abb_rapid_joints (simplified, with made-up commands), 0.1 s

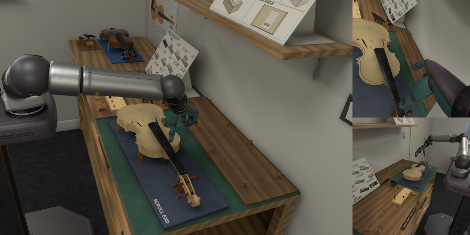R joints 80 65 74 77 -30 60 -60, 537 -280 199, 0 0 -100, 76 65 0, 96, tips 15 -12 123, 23 104 125, 6 106 125, -10 40 69, -22 39 61. Torso joints 708. Base. Camera 159 -1068 775, 36 78 -52, 92 -37 8
MoveAbsJ [79.8,64.5,74.4,76.5,-29.6,60.0,-59.8], v10, fine, tool0;
g_MoveTo 96.0;
Set_thumb [15.0,-11.7,123.2];
Set_index [23.3,103.7,125.0];
Set_middle [6.0,105.7,125.3];
Set_ring [-10.2,39.9,69.0];
Set_little [-21.8,38.7,61.3];
Set_torso [708.3];
Set_base [0.0,0.0,0.0];

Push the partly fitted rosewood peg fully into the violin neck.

MoveAbsJ [80.0,63.0,72.7,77.5,-29.6,56.8,-55.0], v80, fine, tool0;
g_MoveTo 77.3;
Set_thumb [15.0,1.8,124.4];
Set_index [23.3,90.9,125.3];
Set_middle [6.0,92.6,125.3];
Set_ring [-10.3,39.9,65.9];
Set_little [-21.2,38.4,60.1];
Set_base [0.0,0.1,0.0];
